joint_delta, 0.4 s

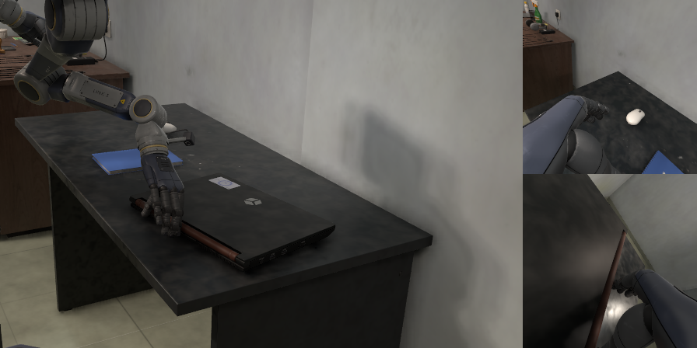R joints -47 51 141 122 -65 -55 37, 73 -386 22, -22 14 -97, -61 -79 2, 96, tips 11 -11 123, 20 105 125, 4 106 125, -13 107 122, -28 105 102. L joints 7 28 -18 123 20 -96 60, 477 52 287, 17 -69 -71, -95 -29 6, 96, tips 15 12 123, 21 -106 124, 4 -106 125, -13 -107 122, -28 -104 102. Torso joints 566. Camera -1059 -836 582, 92 19 -34, 23 -97 5

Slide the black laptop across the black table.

R536542406454410492660500t507498500i501502500m500500500r500500500l501500501 L499502500494499502500500
